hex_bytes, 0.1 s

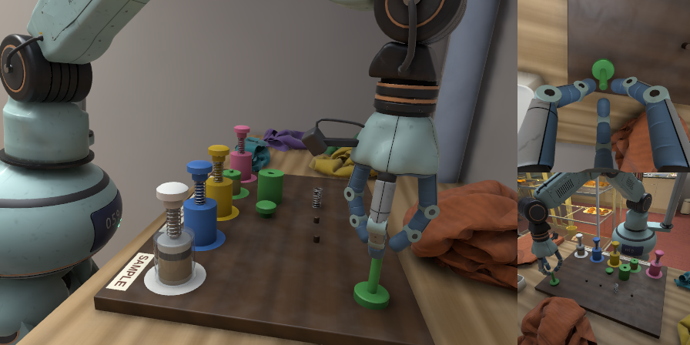R 152 194 363, 0 100 1, 48 -1 88, 22, tips 0 -20 146, 16 10 146, -17 9 146. Base. Camera 297, 1 31 95, 100 -4 0

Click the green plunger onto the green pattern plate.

804807865800800800D6D800800800800800800800800800800800800
